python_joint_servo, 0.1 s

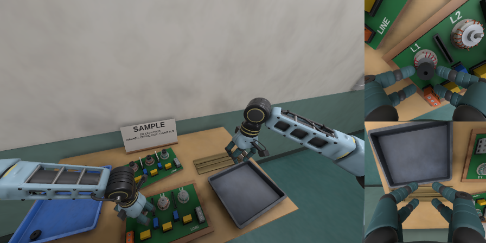R joints 72 72 -64 117 90 -101 -52, 415 -305 176, 0 0 -100, -10 100 0, 24, tips 19 -20 131, 19 20 131, -19 20 131, -19 -21 131. L joints 103 38 -124 127 -97 64 -32, 337 116 39, 0 0 -100, -50 -87 0, 30, tips 19 23 109, 19 -23 109, -19 -23 109, -19 23 109. Torso joints 652. Base. Camera 139 -17 588, 80 -15 -58, -19 -98 0
right.servo_j([1.265, 1.265, -1.111, 2.046, 1.565, -1.757, -0.906])
right.gripper.move(0.024)
right.move_thumb(0.019, -0.020, 0.131)
right.move_index(0.019, 0.020, 0.131)
right.move_middle(-0.019, 0.020, 0.131)
right.move_ring(-0.019, -0.021, 0.131)
left.servo_j([1.805, 0.659, -2.158, 2.224, -1.695, 1.112, -0.552])
left.gripper.move(0.030)
left.move_thumb(0.019, 0.023, 0.109)
left.move_index(0.019, -0.023, 0.109)
left.move_middle(-0.019, -0.023, 0.109)
left.move_ring(-0.019, 0.023, 0.109)
torso.move(0.652)
base.move(0.000, 0.000, 0.000)

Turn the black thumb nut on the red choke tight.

right.servo_j([1.266, 1.264, -1.110, 2.045, 1.566, -1.758, -0.906])
right.move_index(0.019, 0.021, 0.131)
left.servo_j([1.773, 0.631, -2.117, 2.212, -1.695, 1.136, 0.108])
left.move_thumb(0.019, 0.024, 0.109)
left.move_index(0.019, -0.024, 0.109)
